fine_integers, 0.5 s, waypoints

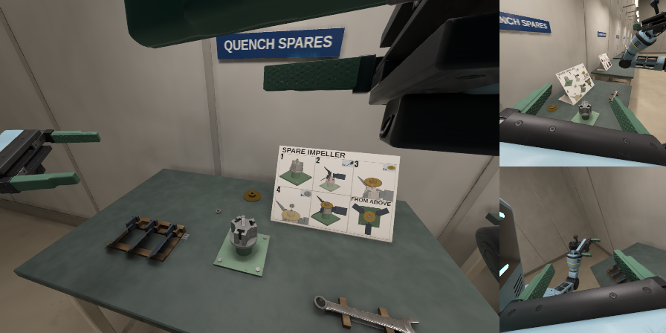R 324 28 528, 32 94 -6, 92 -33 -19, 110. L 466 362 385, 41 -91 -7, -88 -38 -29, 110. Base. Head 7 27. Camera 197 11 520, 88 11 -45, 12 -99 0
32355,2811,52843,-15586,-9012,-12794,11000,46566,36223,38496,14746,-12942,16683,11000,0,0,0,1244,4716

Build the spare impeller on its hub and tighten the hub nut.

32949,1608,51719,-16104,-8896,-12906,11000,47197,36154,37088,15284,-12701,15534,11000,7,-7,1,1247,4713
